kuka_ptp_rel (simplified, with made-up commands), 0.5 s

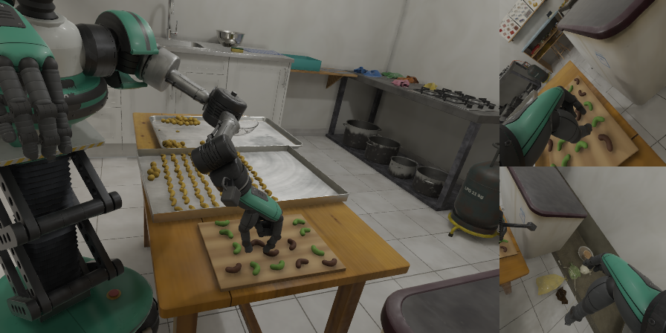R joints 97 52 -50 122 69 -105 58, 488 -167 337, 0 0 -100, 100 0 0, 96, tips 15 -12 123, 21 106 124, 4 106 125, -13 107 122, -28 104 102. L joints 77 30 -72 89 30 -102 99, 610 164 65, 0 1 -100, -64 -77 -1, 11, tips 15 -28 125, 16 -65 126, 6 -44 74, -10 -40 66, -21 -39 60. Torso joints 161. Base. Camera 903 -307 490, -54 74 -41, 76 63 13

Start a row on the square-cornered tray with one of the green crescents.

L: PTP_REL {A1 -0.95, A2 -0.90, A3 -0.55, A4 -1.86, A5 -0.97, A6 1.61, A7 0.28}
L: GRIP(11.3)
